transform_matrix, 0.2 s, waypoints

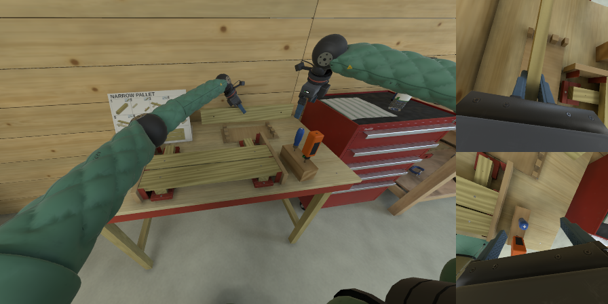R 692 -428 290, 29 -14 -95, 54 -79 29, 110. L 1015 -252 145, -1 -59 -80, -100 0 1, 21. Base. Head -9 39. Camera 150 -21 549, 76 -12 -64, -16 -99 0
right matrix: 0.792 0.537 0.292 0.692 0.591 -0.794 -0.143 -0.428 0.155 0.286 -0.946 0.290; gripper: 0.110
left matrix: 0.002 -1.000 -0.008 1.015 -0.804 0.003 -0.594 -0.252 0.594 0.008 -0.804 0.145; gripper: 0.021
base: 0.000 0.000 0.000
head: -0.156 0.681

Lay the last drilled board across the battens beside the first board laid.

right matrix: 0.533 0.702 0.473 0.694 0.833 -0.534 -0.145 -0.286 0.150 0.471 -0.869 0.270
left matrix: 0.176 -0.954 -0.245 0.917 -0.801 0.006 -0.599 -0.166 0.573 0.301 -0.762 0.185; gripper: 0.000
head: -0.152 0.682
